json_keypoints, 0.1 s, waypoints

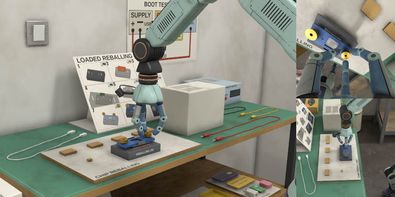R 523 -114 74, 0 0 -100, -23 -97 0, 34, tips 0 -25 147, 21 13 146, -22 12 147. Camera -38 959 445, 45 -87 -22, -88 -47 2
{"arm": {"points": [523.1, -114.6, 194.5, 529.1, -87.9, 74.6, 516.7, -140.3, 74.4], "thumb": [0.0, -25.1, 146.5], "index": [21.3, 12.8, 146.1], "middle": [-21.7, 12.2, 146.7]}}

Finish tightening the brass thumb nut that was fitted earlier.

{"arm": {"points": [523.1, -114.6, 200.5, 529.1, -87.9, 80.6, 516.7, -140.4, 80.4], "thumb": [0.0, -25.2, 146.5], "index": [21.0, 13.6, 146.1], "middle": [-21.0, 12.8, 146.3]}}
